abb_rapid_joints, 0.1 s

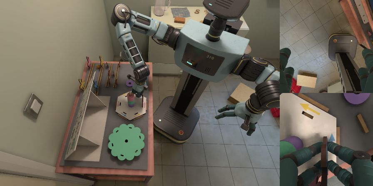R joints -42 128 24 135 -89 59 69, 339 -253 77, 1 -10 -99, -100 2 -1, 0, tips 18 -9 129, 19 6 129, -19 7 130, -19 -8 130. L joints 112 68 -80 122 -66 110 -31, 355 254 307, 0 0 -100, 0 -100 0, 112, tips 19 66 131, 19 -66 131, -19 -66 131, -19 66 131. Torso joints 731. Base. Camera 790 59 936, -45 -30 -84, -55 83 0
T_ROB_R: MoveAbsJ [-42.1,127.9,24.0,135.4,-89.5,59.1,68.6], vmax, fine, tool0;
T_ROB_R: g_MoveTo 0.0;
T_ROB_R: Set_thumb [18.4,-9.3,129.0];
T_ROB_R: Set_index [18.6,6.1,129.4];
T_ROB_R: Set_middle [-18.6,7.2,130.0];
T_ROB_R: Set_ring [-18.6,-8.2,130.2];
T_ROB_L: MoveAbsJ [111.5,68.3,-79.9,122.2,-66.1,110.5,-31.0], vmax, fine, tool0;
T_ROB_L: g_MoveTo 111.7;
T_ROB_L: Set_thumb [18.6,66.1,131.0];
T_ROB_L: Set_index [18.6,-66.1,131.0];
T_ROB_L: Set_middle [-18.6,-66.1,131.0];
T_ROB_L: Set_ring [-18.6,66.1,131.0];
Set_torso [731.0];
Set_base [0.0,0.0,0.0];

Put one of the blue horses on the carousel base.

T_ROB_R: MoveAbsJ [-39.8,121.3,20.1,135.4,-90.3,57.3,63.1], vmax, fine, tool0;
T_ROB_R: Set_thumb [18.3,10.8,118.0];
T_ROB_R: Set_index [18.6,-23.9,108.4];
T_ROB_R: Set_middle [-18.6,-27.7,104.1];
T_ROB_R: Set_ring [-18.6,26.2,104.8];
T_ROB_L: MoveAbsJ [111.5,68.2,-79.9,122.1,-66.1,110.5,-31.0], vmax, fine, tool0;
